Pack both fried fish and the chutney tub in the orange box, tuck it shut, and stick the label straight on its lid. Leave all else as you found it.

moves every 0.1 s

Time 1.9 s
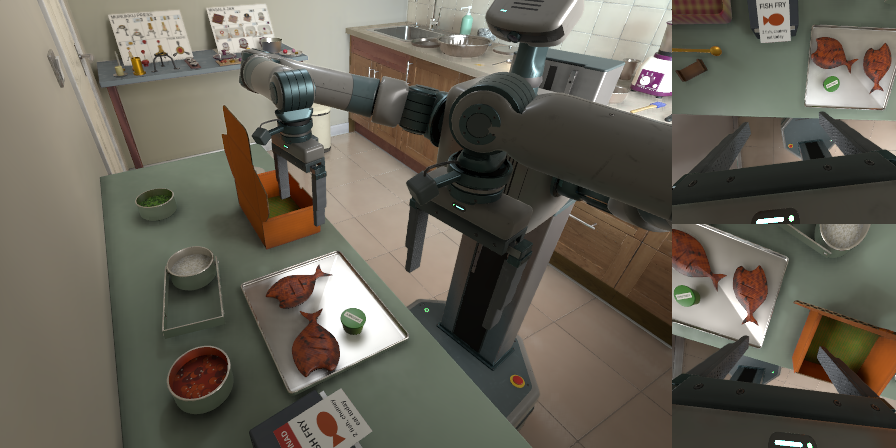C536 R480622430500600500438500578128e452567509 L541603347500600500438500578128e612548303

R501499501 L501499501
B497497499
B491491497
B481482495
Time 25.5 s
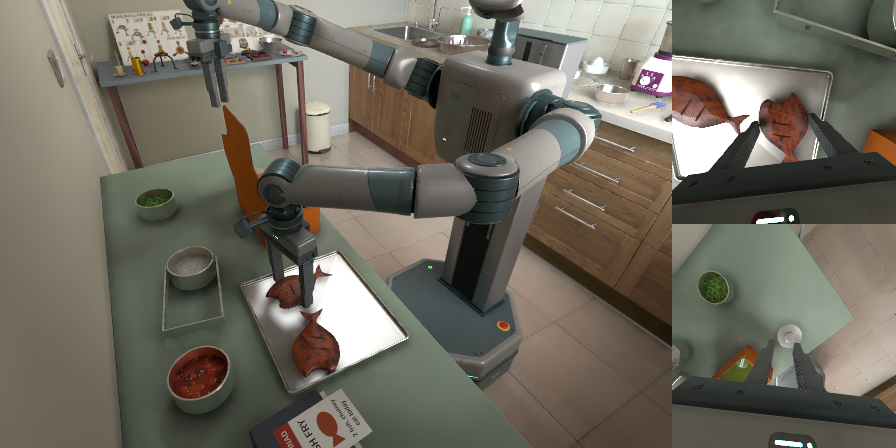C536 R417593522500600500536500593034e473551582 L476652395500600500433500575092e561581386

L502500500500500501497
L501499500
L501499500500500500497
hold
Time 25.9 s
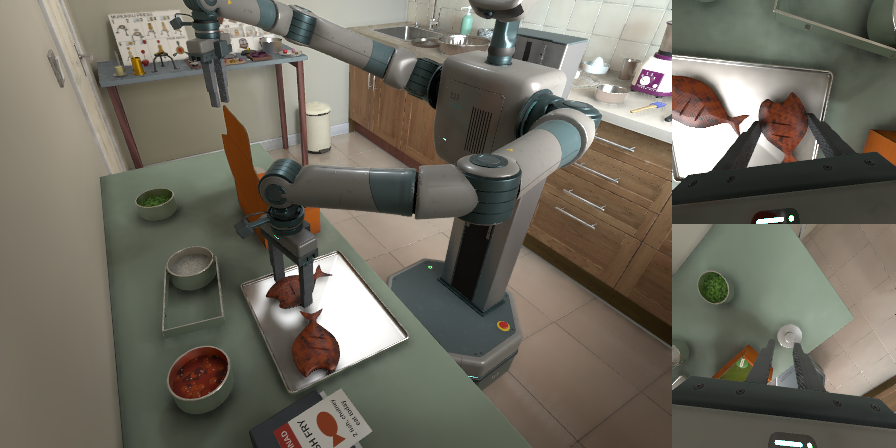C536 R417593522500600500536500593034e473551582 L476652395499600500433500575087e562581385

L502499500500500500497
hold
hold
L501499500500500500497
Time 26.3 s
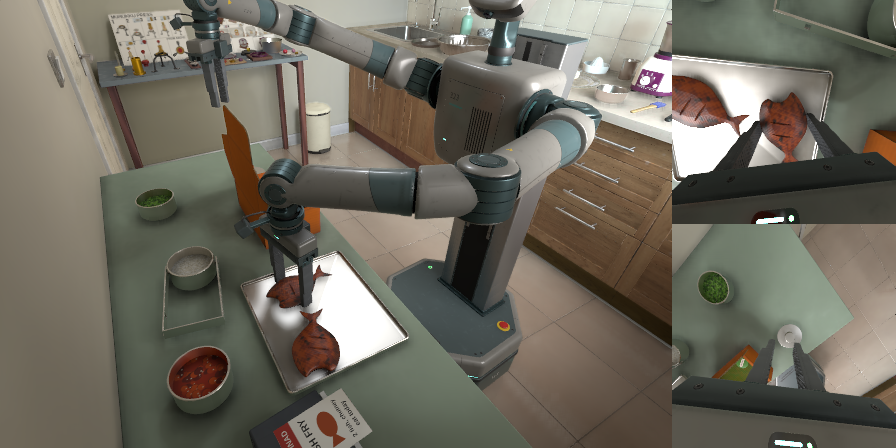C536 R417593522500600500536500593034e473551582 L476652395500600500433500575084e562581385

hold
hold
L502487500
L503474502500499500497
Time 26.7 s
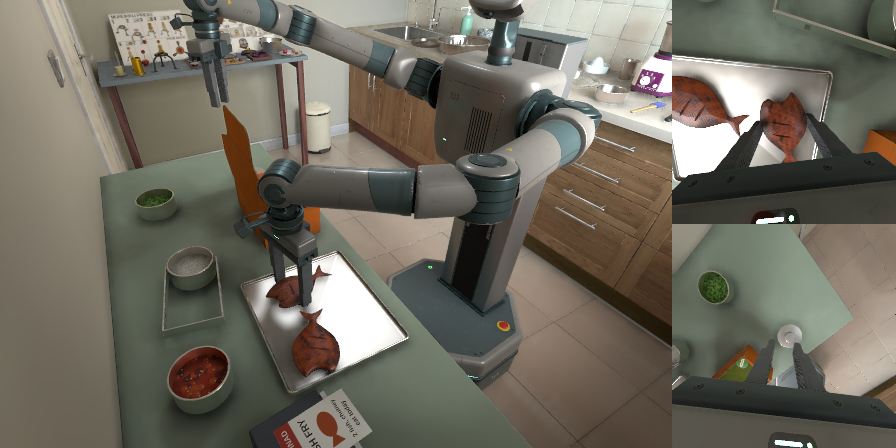C536 R417593522500600500536500593034e473551582 L476652395500600500433500575082e562580386

L509459510500495500496
L517451522500491500509
L528453535500485500497
L535459546500480500500
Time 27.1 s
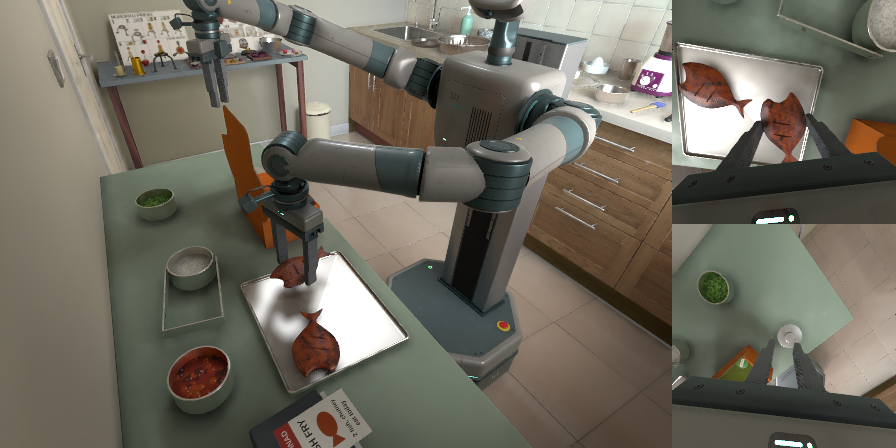C536 R417593522500600500536500593034e473551582 L480639400499600499428500569080e564573384

L536467554501477500500
L531472558501475500500
L519477561501474499500
L506481562501473499500e481482523
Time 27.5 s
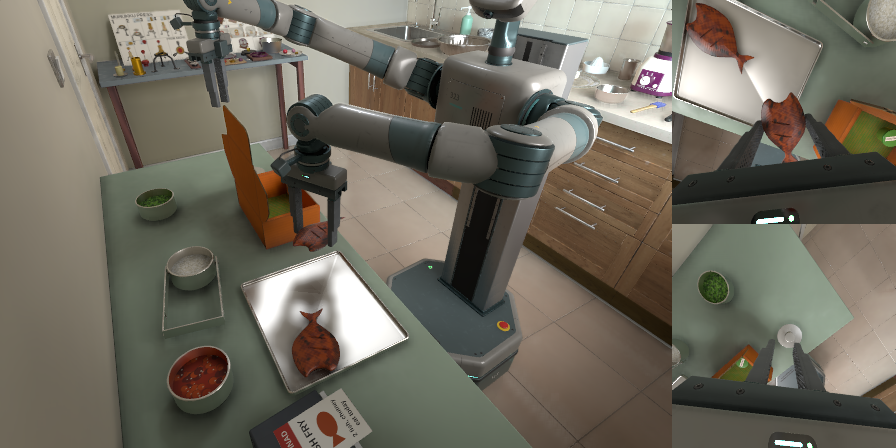C536 R418593522500600500536500593034e473551582 L489629417499600500413499549078e568566383

L490486563501473499500
L479489562501473500500
L468493561501474500500
L460495560500475500500
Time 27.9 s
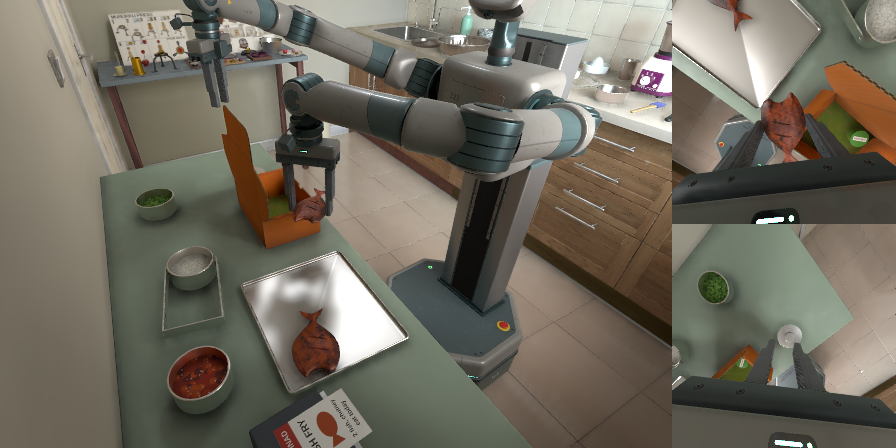C536 R417593522500600500536500593034e473551582 L484625437500600500402500522078e558561394

L455497558500475500500
L454498555500476500500
L460499547500480501500
L468499536500485501500
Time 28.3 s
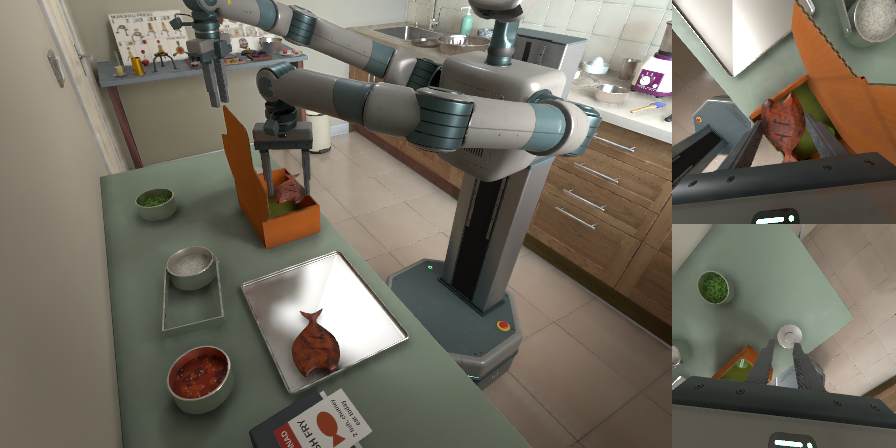C536 R417593522500600500536500593034e473551582 L469625454501600500400501496078e544562414

L480499522500490501500
hold
hold
hold
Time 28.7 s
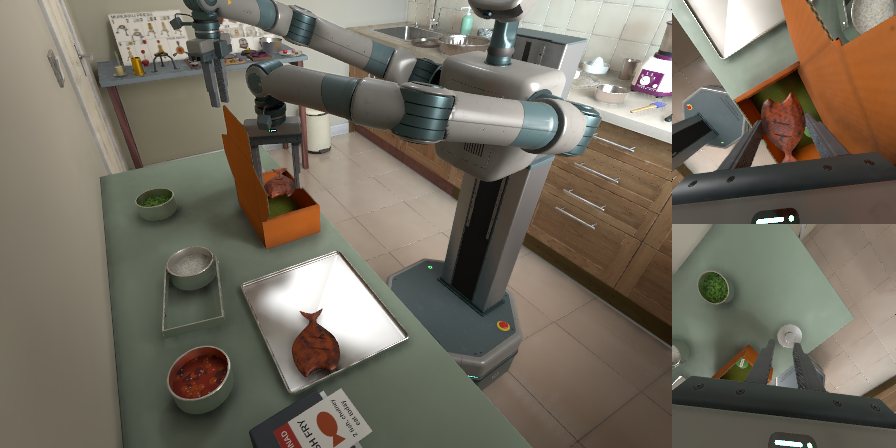C536 R417593522500600500536500593034e473551582 L464625459501600500401501487078e541562422

hold
hold
L503510499500500501500
L504522497500499501500
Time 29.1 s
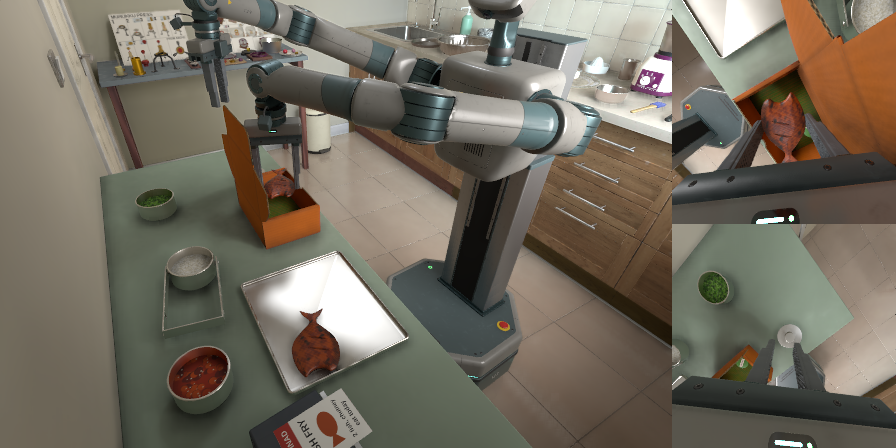C536 R417593522500600500536500593034e473551582 L464625459500600500401500487078e541562421

L505537496
L504547496
L503552498
L502551499
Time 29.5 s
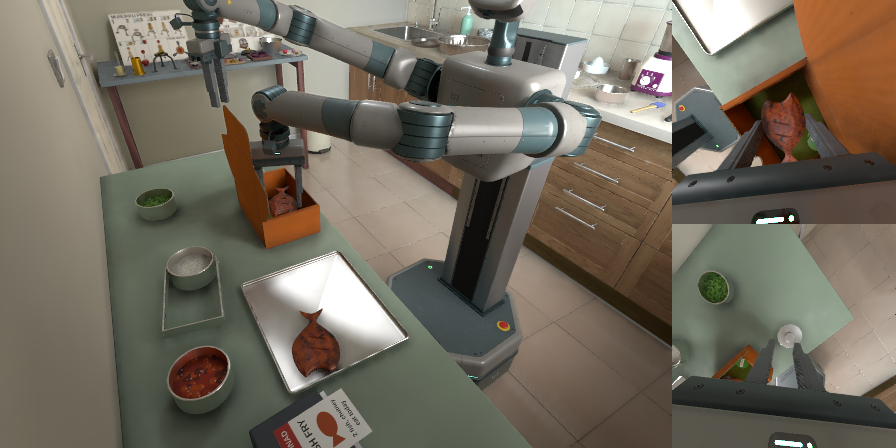C536 R417593522500600500536500593034e473551582 L465641458500600500401500486078e540569418

L502543500
L501534500500500500515
L502521499
hold
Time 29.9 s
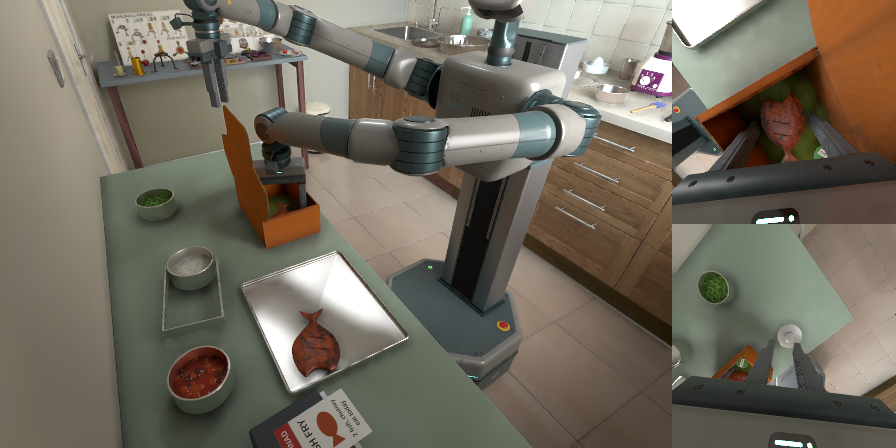C536 R417593522500600500536500593034e473551582 L465651458500600500401500486093e540576417

hold
L501500500
hold
hold
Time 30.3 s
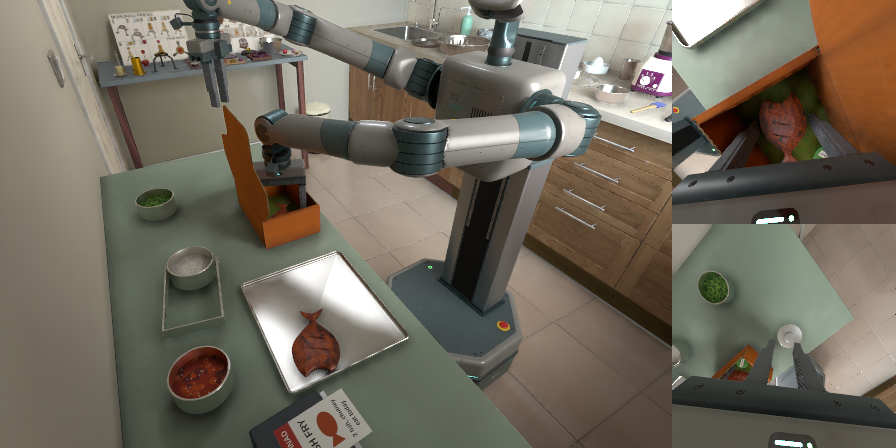C536 R417593522500600500536500593034e473551582 L465652458500600500401500486093e540577417

hold
hold
L502488500e501493502
L502475500e501486503
L502456499e502476504
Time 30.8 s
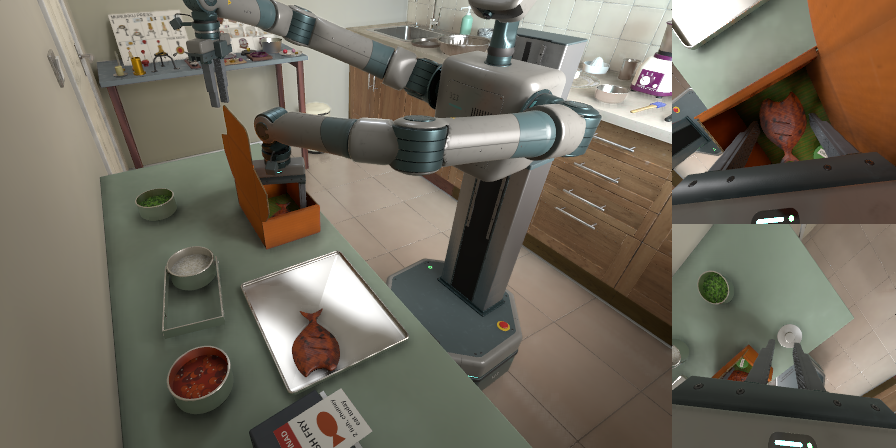C536 R417593522500600500536500593034e473551582 L465651458500600500401500486093e540575418

L503443499e503471505
L506438495e507467501
L510441488
L520455474
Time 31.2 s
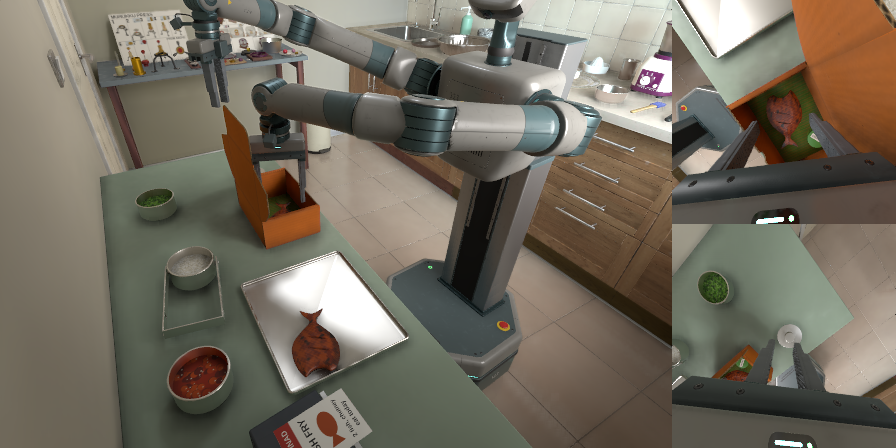C536 R417593522500600500536500593034e473551582 L465635458500600500401500486093e542565417

L530471461500500500503
L539486449
L543494443
L543498440
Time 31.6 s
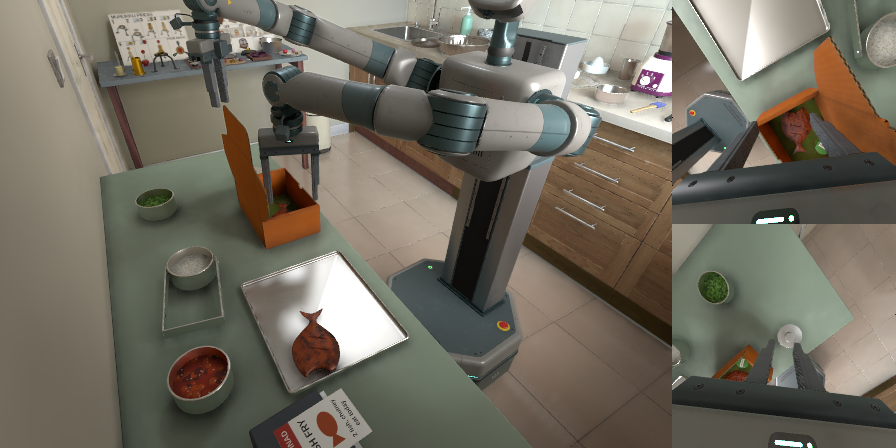C536 R418593522500600500536500593034e473551582 L475625444499600500401499486096e551560403

L541500439
L537503437
L532505434
L526508432e537509463
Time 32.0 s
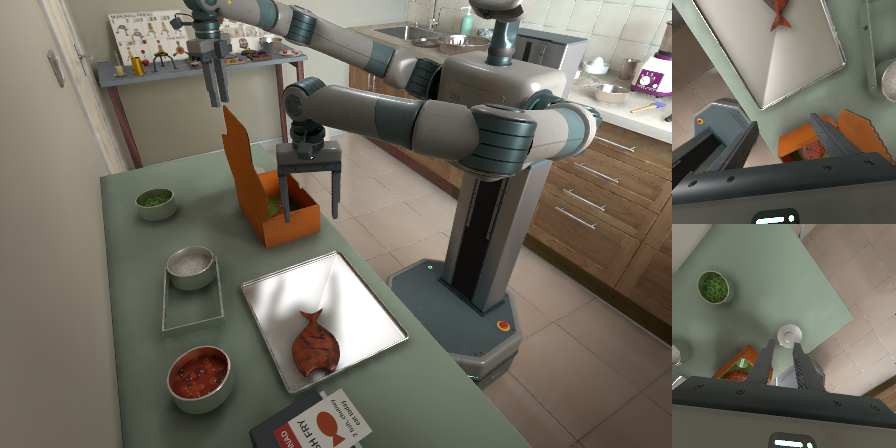C536 R418593522500600500536500593034e473551582 L487626425499600500401499486096e564561387

L521510430e532510469
L515512429e527510475
L510513428500500500503
L505514428
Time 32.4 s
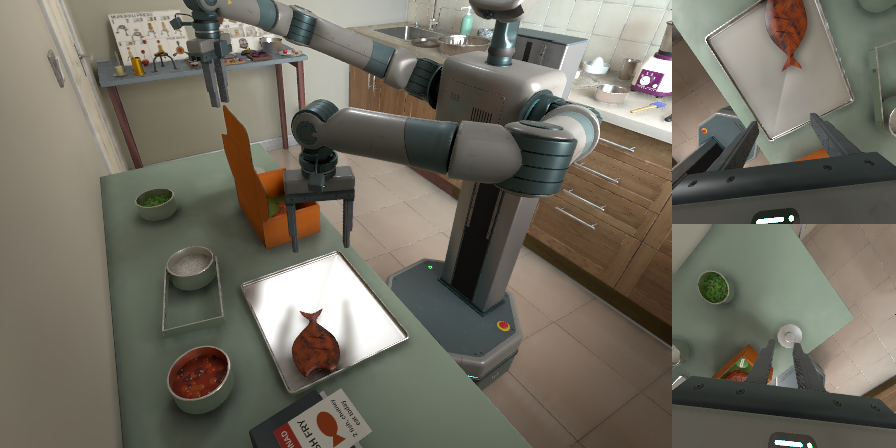C536 R418593522500600500536500593034e473551582 L492630403500600500401500486099e574564378

L502516428
L499517429
L497518429
L496517430
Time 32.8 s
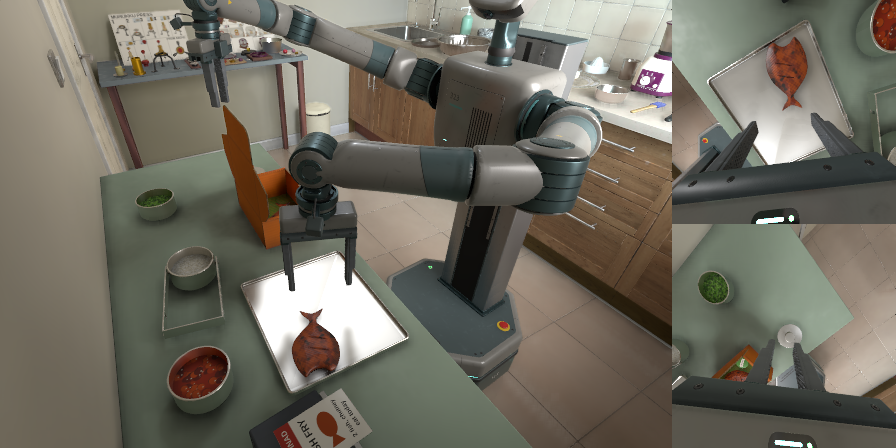C536 R418593522500600500536500593034e473551582 L492635380500600501401500486099e578569374

L495517433
L496514442
L497511455
L499506472
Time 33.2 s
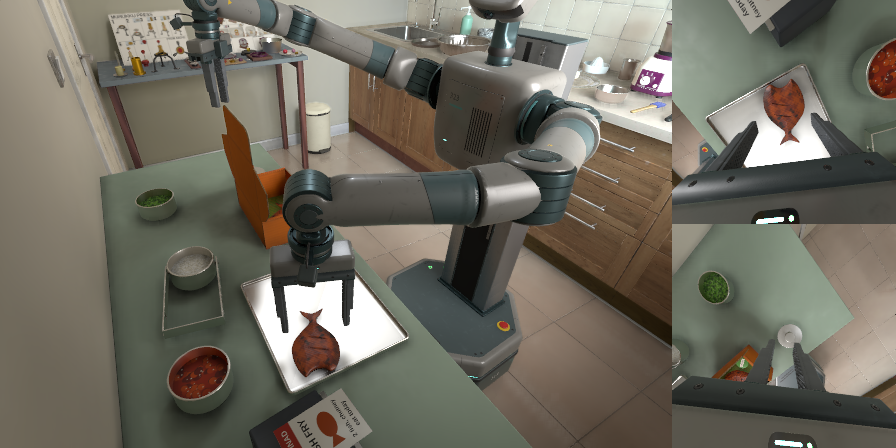C536 R417593522500600500536500593034e473551582 L490640361500600501401500486099e575574375

hold
hold
hold
hold
hold
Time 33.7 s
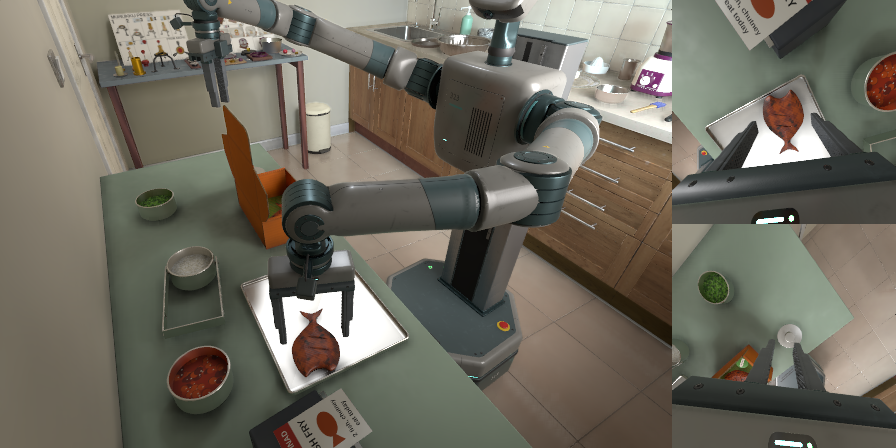C536 R418593522500600500536500593034e473551582 L490641358500600500401500486099e574575376

hold
L501499501
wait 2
L501510501
L502520502
L502529502
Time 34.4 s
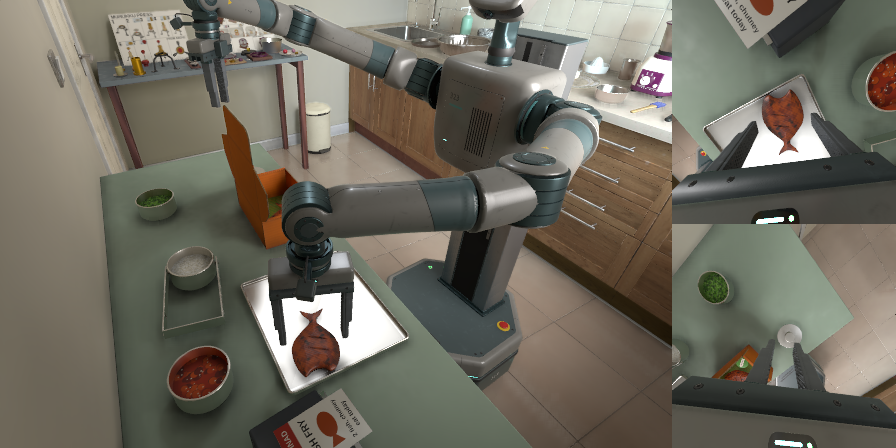C536 R418593522500600500536500593034e473551582 L490643358499600500401500486099e574576375

L502530501500500500497
L502523500500500500496
L502515500
L502507501500499500497
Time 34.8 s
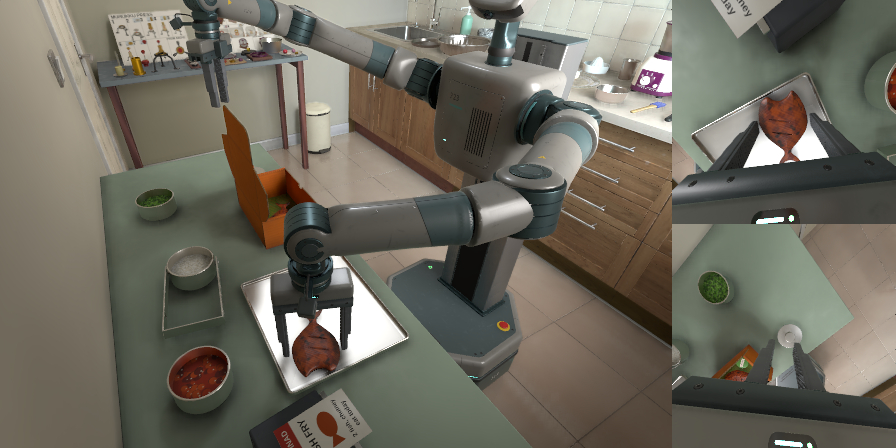C536 R417593522500600500536500593034e473551582 L490651358500600500401500486095e574580375

hold
L501500500500500500497
hold
L501499500500500500497
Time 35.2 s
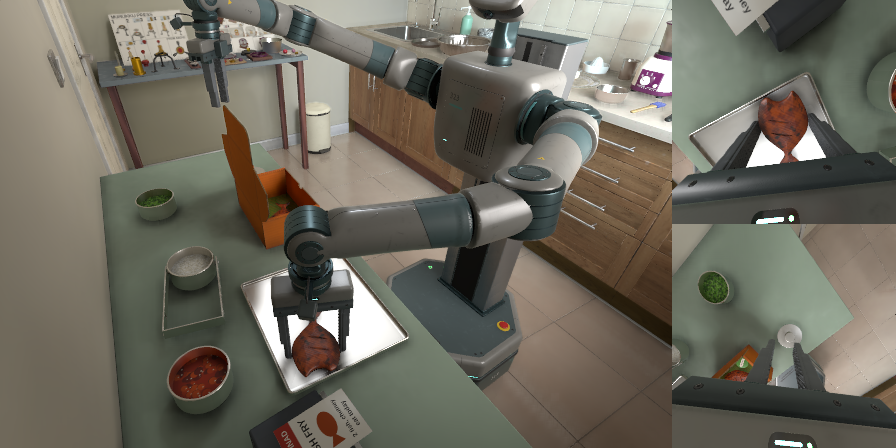C536 R418593522500600500536500593034e473551582 L490652358500600500401500486089e574581375

hold
hold
L502499501500500500497
hold
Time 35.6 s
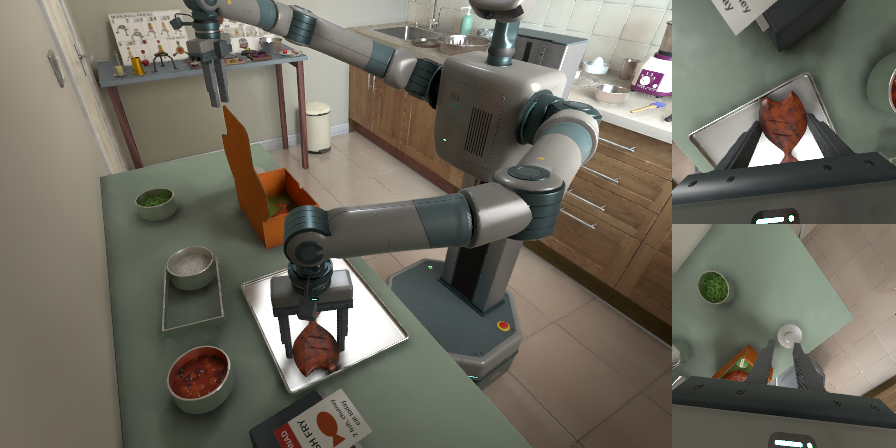C536 R418593522500600500536500593034e473551582 L490652358500600500401500486084e574581375

hold
L501499500500500500497
hold
hold
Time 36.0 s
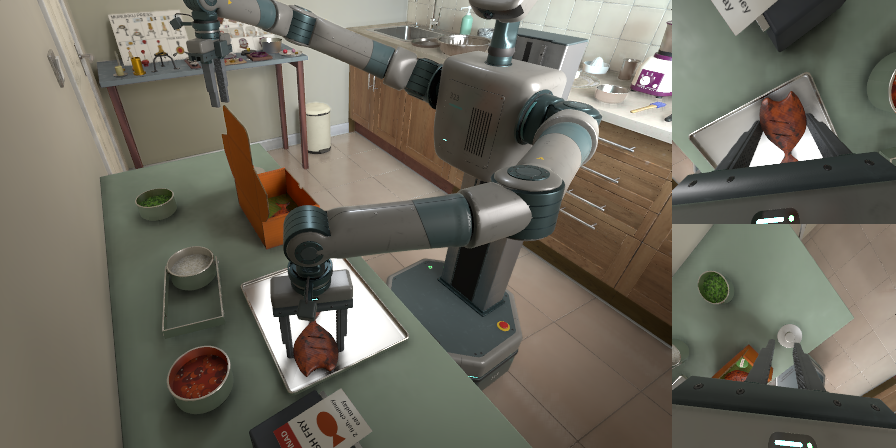C536 R418593522500600500536500593034e473551582 L490652358500600500401500486081e574581375

L502489502
L501479505500500500497
L500468518500500501509
L499464532500500500497
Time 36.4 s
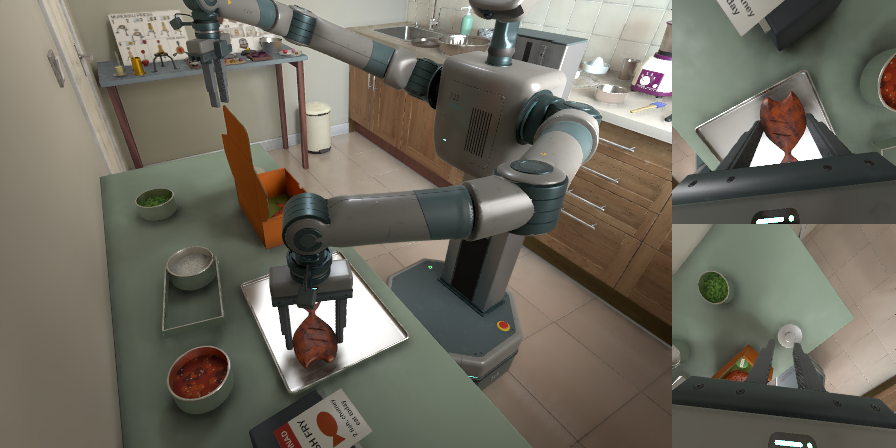C536 R418593522500600500536500593034e473551582 L490646361500600500401500485081e574578375

L498468548500501500509
L497472558
L497478565500501500509e494483508
L497479567
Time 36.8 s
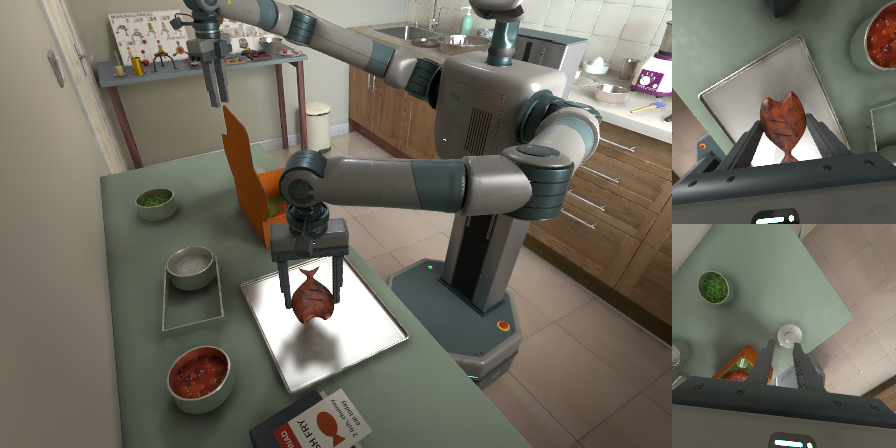C536 R417593522500600500536500593034e473551582 L488638378500600499401500486080e574572376

L497480569
L497480569501501500500
L497480568
L497480568
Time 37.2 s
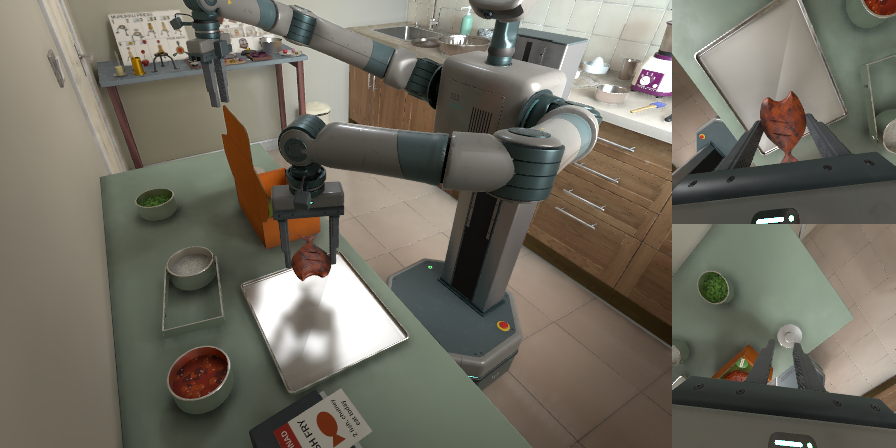C536 R418593522500600500536500593034e473551582 L487633397500600499401500487080e571567380

L496480568
L495481568
L493483568501501500500
L490484568e472488533
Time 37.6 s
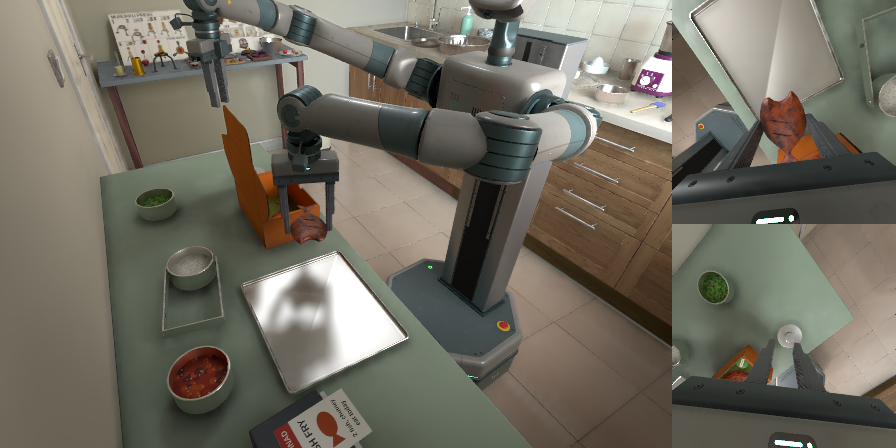C536 R417593522500600500536500593034e473551582 L484626421500600500401500488080e564563387

L486486567
L482488566
L477492565
L472495563500501500500
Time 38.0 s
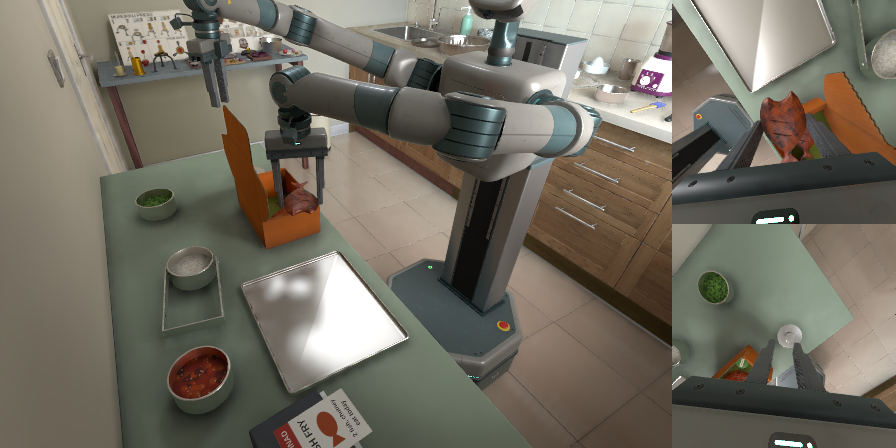C536 R417593522500600500536500593034e473551582 L478623441500600500401500488080e555559399

L467499559
L464503554
L467505543
L473505532
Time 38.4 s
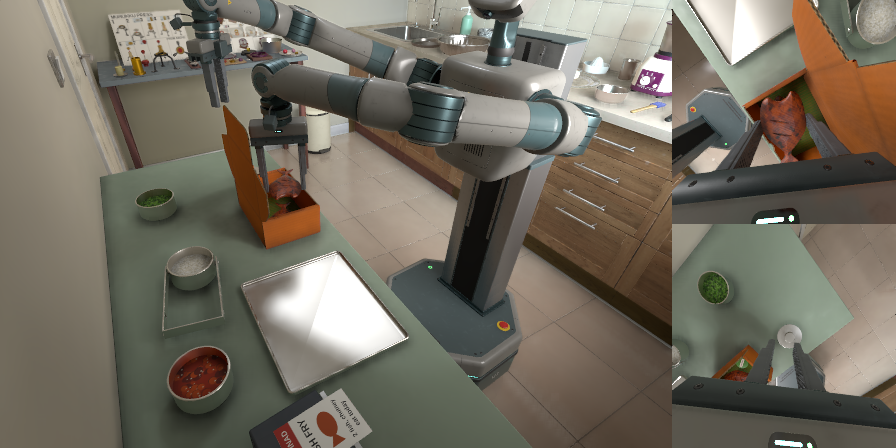C536 R417593522500600500536500593034e473551582 L467624458501600500401501489080e543561416

L483503519
hold
hold
hold
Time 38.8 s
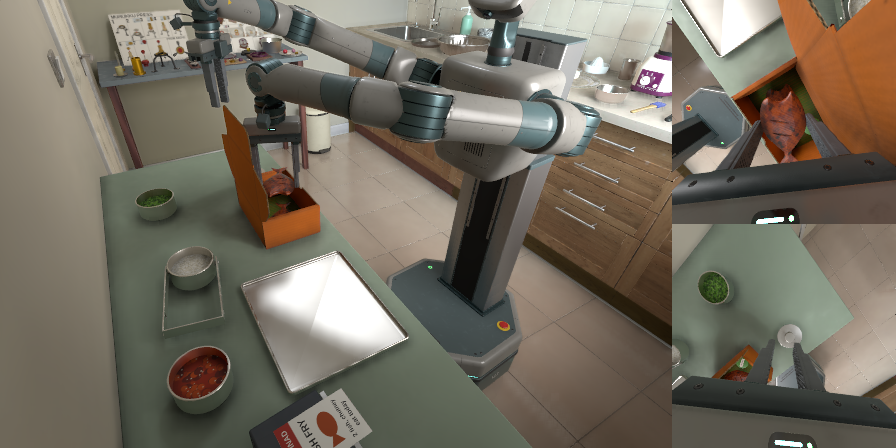C536 R418593522500600500536500593034e473551582 L463625461500600500401500489080e540562423

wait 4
L502499499
hold
hold
L503508497
L503519495500500501500
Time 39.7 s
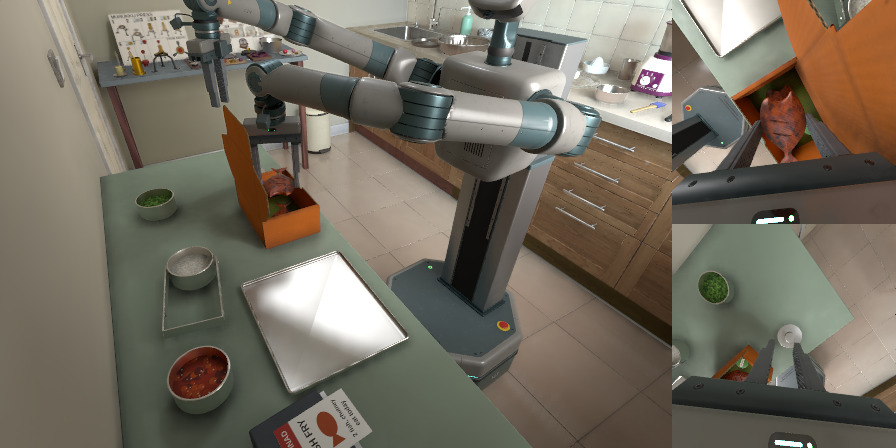C536 R417593522500600500536500593034e473551582 L463625461500600500401500489080e540562423

L503533494
L503542495
L502546497
L502545499
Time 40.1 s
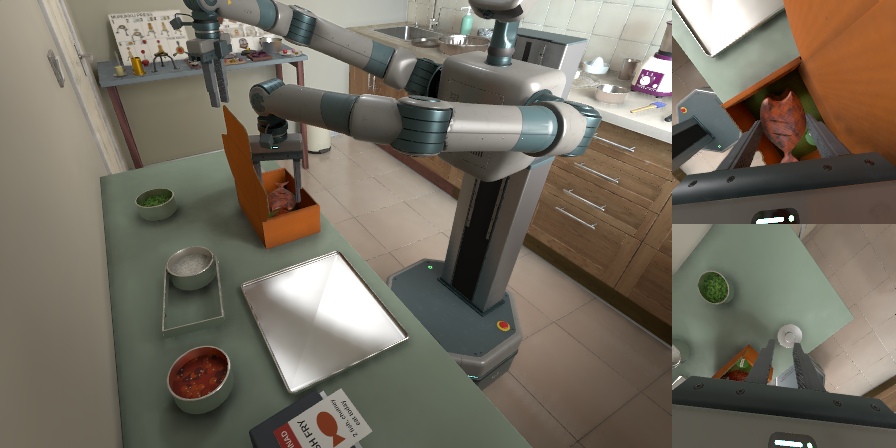C536 R417593522500600500536500593034e473551582 L464635459500600500401500489080e540569419

L502537500
L501529500500500500513
L502518500
hold
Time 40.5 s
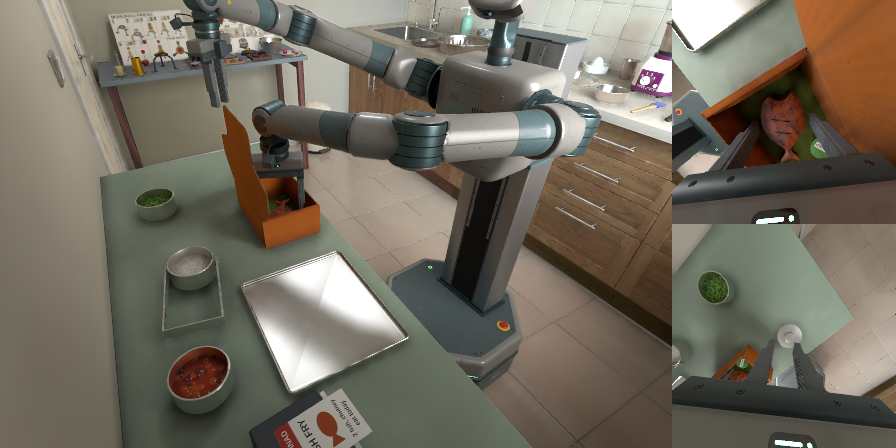C536 R417593522500600500536500593034e473551582 L464648459500600500401500489093e539575419

hold
hold
hold
L501488499
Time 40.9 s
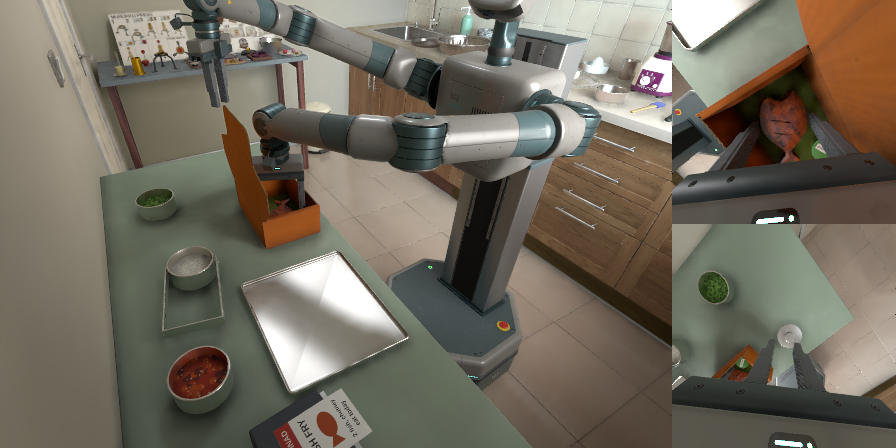C536 R417593522500600500536500593034e473551582 L464649459500600500401500489093e539575419

L501474499
L501455499
L503441499501500501495
L508432494503498502500e510463494
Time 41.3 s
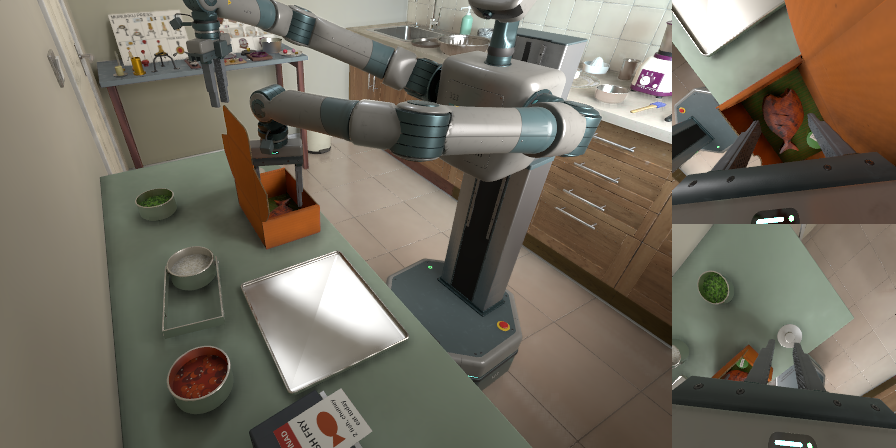C536 R417593522500600500536500593034e473551582 L464636459499600500401499489088e540570419

R502499499500501500500 L513430486506496503489
R503499493500504500500 L520434477511493505500
R505500486500509500500 L526439470515491506490
R508501476500515500500 L530443464517489507500
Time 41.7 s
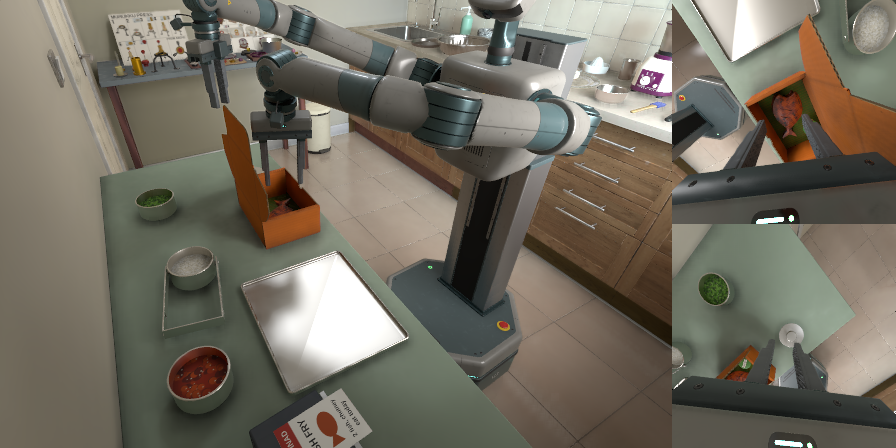C536 R418593520500600500541500591034e472551581 L469616452494599511402496481067e548559409

R510503469500520500500 L531446460519488507488
R511504464500524500500 L528449457520487507500
R511504462500526500500 L522455453521487506489
R511504461500526500500 L510467447522487506500
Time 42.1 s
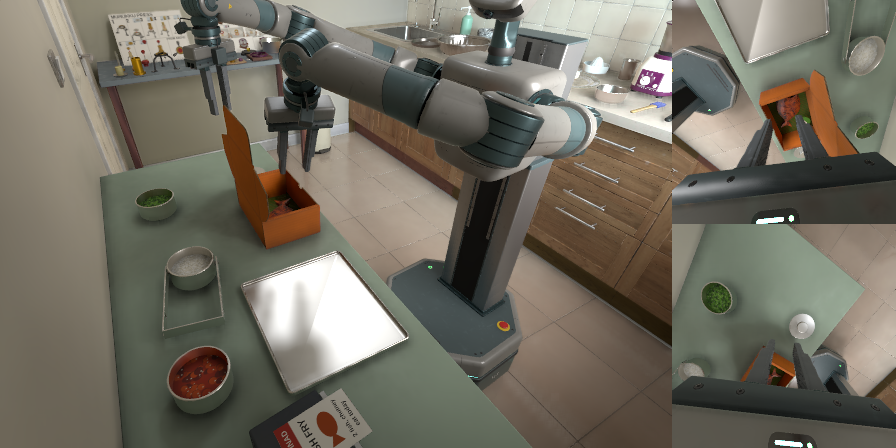C536 R420594511500600500560500580034e472550575 L477602441484595528405493469044e564557389

R511503461500526500500 L498480441522488505493
R511504461500526501500 L485496439520490504500
R511504462500525501500 L475508442517492503500
R510503468500522500500 L474515453512494502500
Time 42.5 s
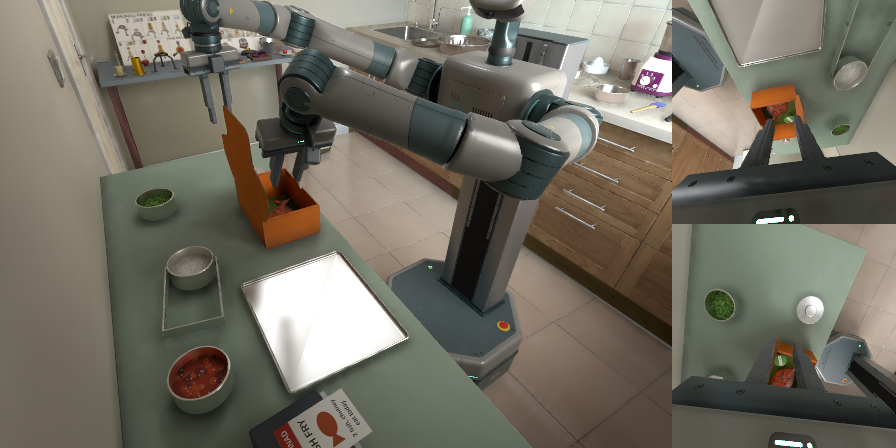C536 R423596498500600500580500561034e471550566 L474598423476586546410498457037e571565380

R508502475499517500500 L477516465508495502500
R506501485499511500500 L486511479
L493505490502498501497
hold
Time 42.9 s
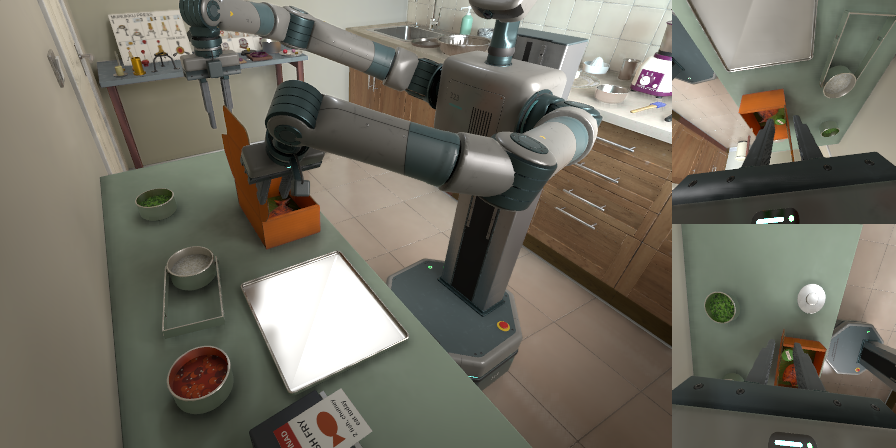C536 R425597492500600500588500547034e471549562 L467602413473582551412500453034e569570381

hold
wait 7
L501499501
hold
hold
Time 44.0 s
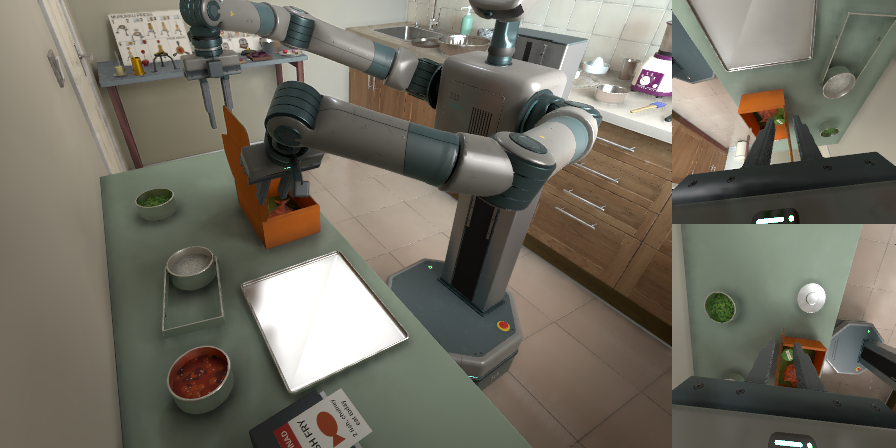C536 R425597492500600500588500547034e471549562 L467602413473582551412500453034e568570381

R501505500 L499507507500500500497
R501512500500500500492e499504498 L496516513500500500491
R501520500 L493526518
R500525500500500500486 L491531520499500500495e490514506
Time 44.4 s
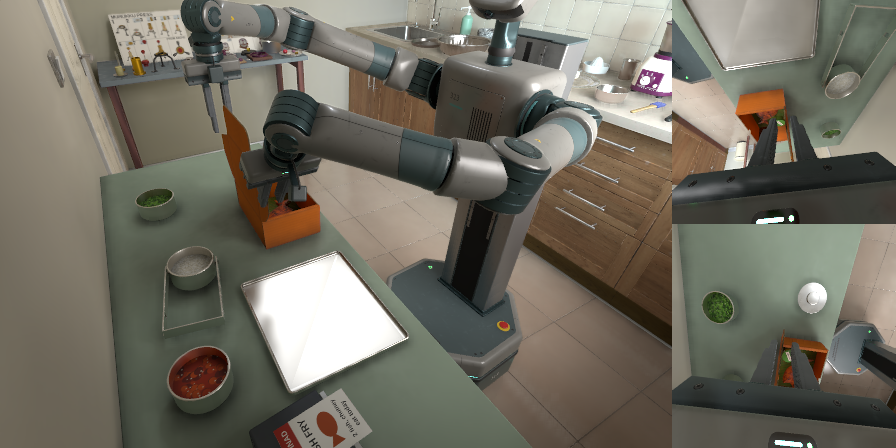C536 R425601492500600500588500547020e471550562 L465607417473582551412500453020e567572381

R501525500 L491531520
R501522500 L492527519
R502514500 L495518513
R502507500
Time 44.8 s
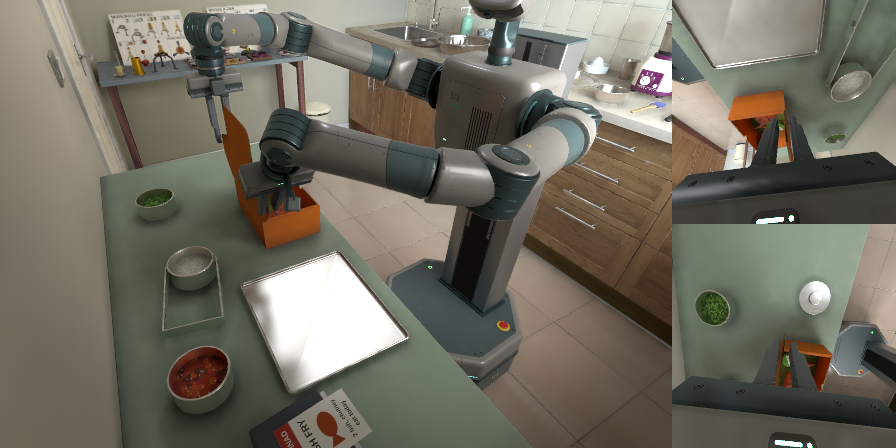C536 R425608492500600500588500547020e470553564 L463616422473582550412500453020e565576383

hold
R502499500500500500480 L502500501501500500480
hold
hold
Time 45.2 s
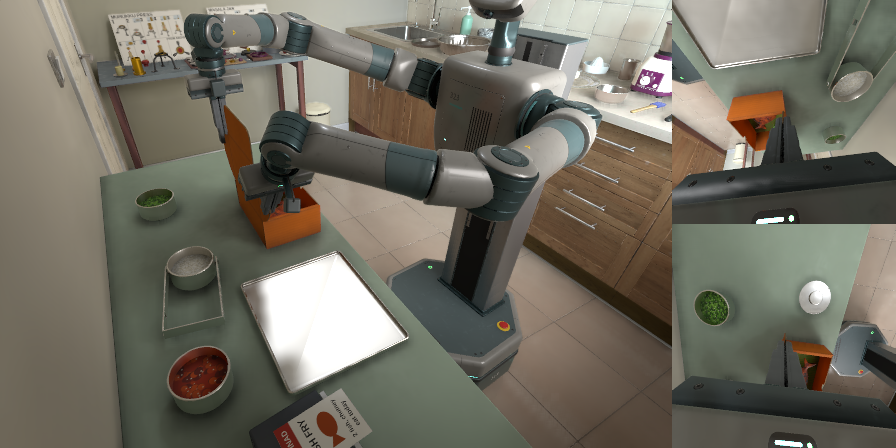C536 R425608492500600500588500547002e470554564 L462616422473582550412500452002e565576383

L502499500500500500500
L502499500500499500500
R503499501500503500500 L503499501500496500500
R505499502500508501500 L505499503500492500500
R508499503500514501500 L507499504499486501500
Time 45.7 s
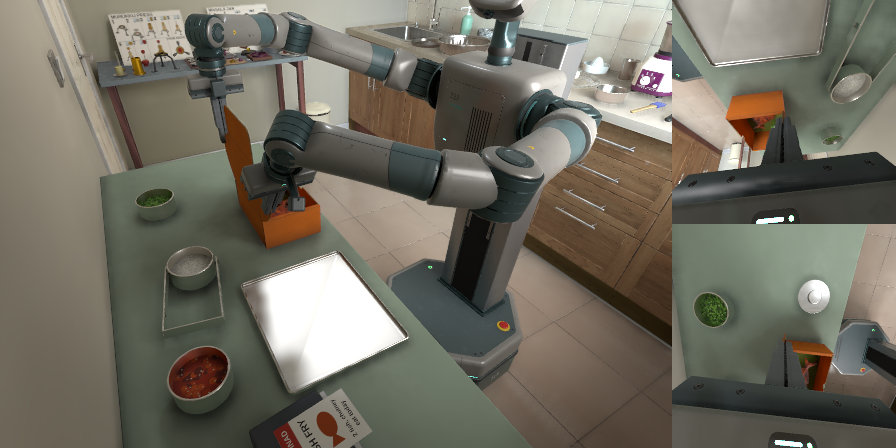C536 R426608492500600500590500543002e470553564 L463616423470582549415499448002e566576382

R511499504499519501500 L510500506499481501500
R513499504499522501500 L511500508499478502500
R515500504499524502500 L512500509499477502500
R515500503498525502500 L512500510499476502500
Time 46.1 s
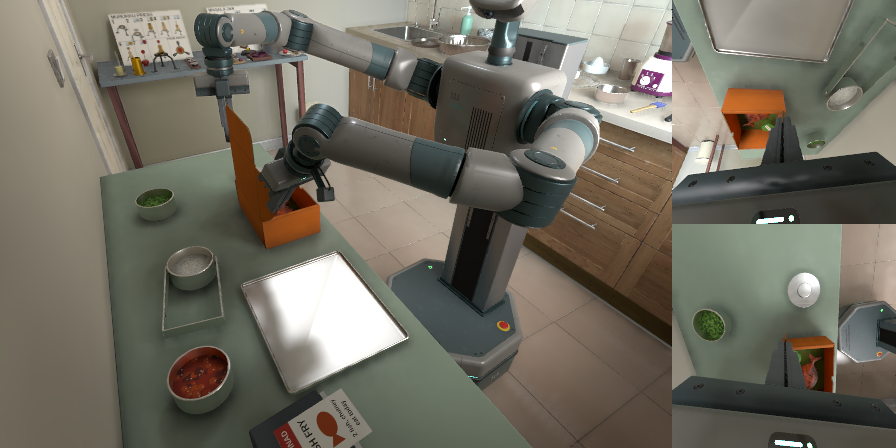C536 R429608493497600498598503522002e470553569 L466616425457581539429497429002e575574375

R516500503498525502500 L511500511500476502500
R516500502498525502500 L511501511500476502500e513481495
R516501502498525502500 L510501512500476503500
R516501501497525502500 L509501513500476503500
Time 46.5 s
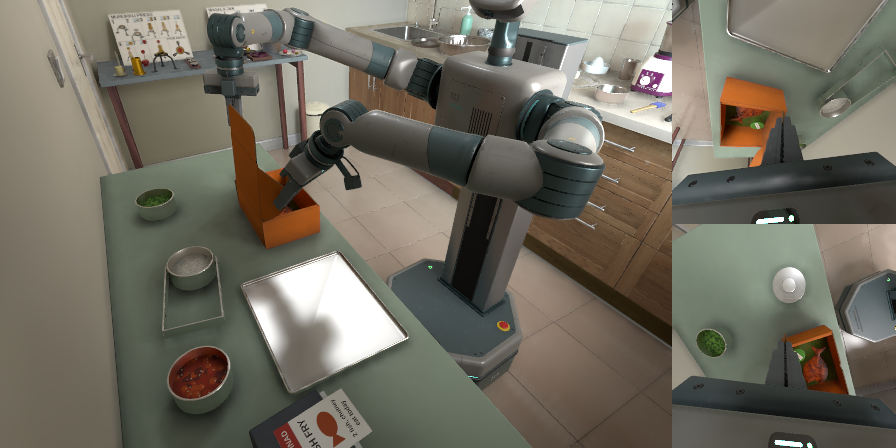C536 R433608494494600497600506495002e471552573 L468617428446580526451494413002e581569372

R516501500497525502500 L509501513500476504500
R516501499496525502500e503495508 L508502513500476504500
R516502499496525502500 L508502514500476504500
R516502498496525502500 L507503514500476504500
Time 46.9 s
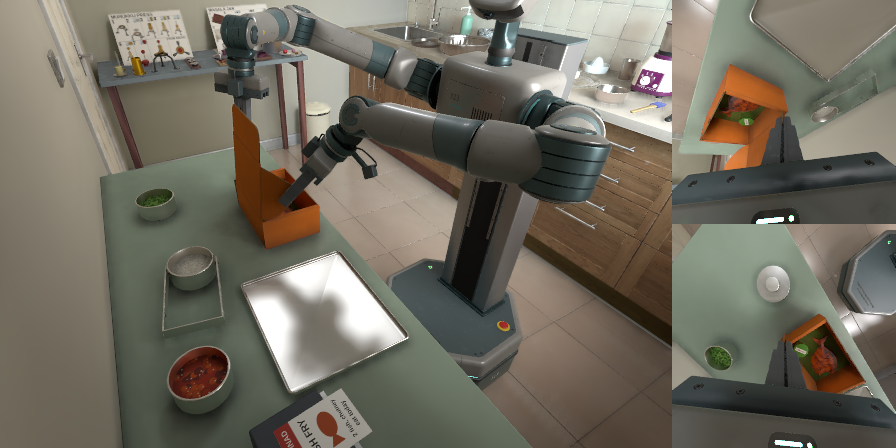C536 R438609494490599494594508468002e472551577 L471618432436577510476492403002e582563373

R516502498495525503500 L506503514500476505500
R516503497495524503500 L505503514501476506500e479494516
R516503497494524503500 L504504514501477506500
R515503496494524503500 L504504514501477506500
